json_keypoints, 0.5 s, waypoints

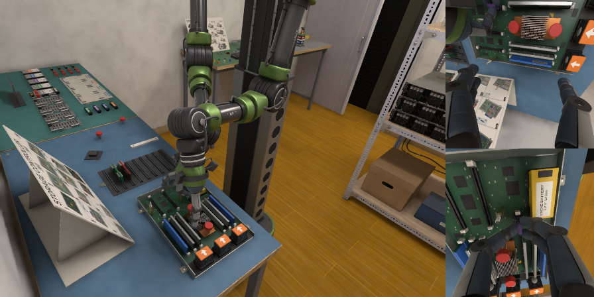R 432 164 48, -10 1 -99, -99 10 10, 0, tips 0 -9 145, 12 8 146, -12 8 146. L 546 254 153, 11 -27 -96, 14 96 -25, 126, tips 0 75 145, 12 -74 147, -12 -74 146. Base. Camera 872 681 702, -62 -55 -57, -70 71 7
{"right": {"points": [443.9, 162.3, 167.6, 441.9, 162.7, 47.1, 421.8, 164.7, 49.2], "thumb": [0.0, -9.1, 144.6], "index": [11.5, 8.3, 145.9], "middle": [-11.5, 8.2, 145.8]}, "left": {"points": [533.5, 286.6, 268.3, 556.1, 324.4, 134.9, 536.3, 184.4, 172.0], "thumb": [0.0, 74.7, 145.3], "index": [11.5, -74.1, 146.5], "middle": [-11.5, -73.8, 146.4]}, "base": [0.0, 0.0, 0.000]}

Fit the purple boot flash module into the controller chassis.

{"right": {"points": [443.9, 160.2, 193.5, 446.1, 160.0, 72.6, 417.0, 162.8, 75.7], "thumb": [0.0, -14.7, 144.9], "index": [11.5, 13.4, 146.1], "middle": [-11.5, 13.2, 146.0]}, "left": {"points": [533.5, 287.3, 268.4, 556.1, 325.0, 134.9, 536.4, 185.0, 172.1], "thumb": [0.0, 74.1, 145.6], "index": [11.5, -74.1, 146.3], "middle": [-11.5, -73.7, 146.4]}, "base": [0.0, 0.1, 0.000]}
